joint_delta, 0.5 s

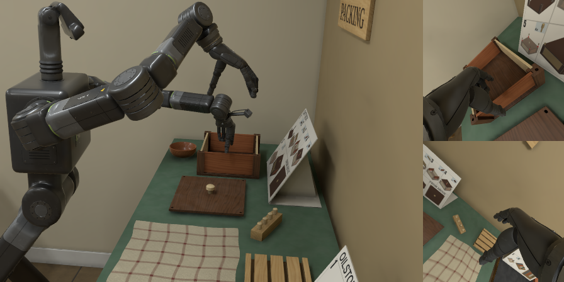R joints 115 27 -74 84 -103 99 -126, 522 -108 478, 0 0 -100, 100 0 0, 96, tips 15 -12 123, 21 106 124, 4 106 125, -13 107 122, -28 104 102. L joints 72 47 -72 77 39 -98 100, 565 425 133, 2 2 -100, -26 -97 -2, 54, tips 15 -1 126, 17 -96 127, 6 -44 92, -11 -40 94, -22 -45 95. Torso joints 337. Base. Camera 416 -1389 766, 4 95 -32, 100 -3 3

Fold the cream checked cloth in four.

Rm500499500 L500500500500500500500517t500514496i498490497m500501482r500500473l501506467 B500500500
